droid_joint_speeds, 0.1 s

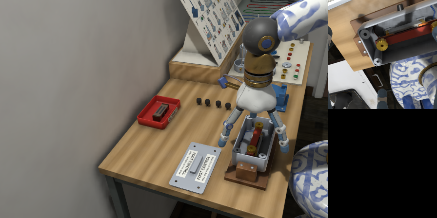R joints -5 -8 22 120 4 68 165, 326 153 123, 0 1 -100, -75 -66 0, 142, tips 0 -81 147, 70 40 147, -70 40 147. Torso joints 415. Base. Camera 235 748 638, 39 -71 -59, -90 -42 -10

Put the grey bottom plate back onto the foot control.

[-0.04, 0.14, -0.03, -0.10, -0.06, -0.02, -0.48, 0.00, 0.000, 0.057, 0.001, -0.024, -0.011, 0.002, 0.025, -0.006, 0.000, 0.001, 0.000, 0.000, 0.00]
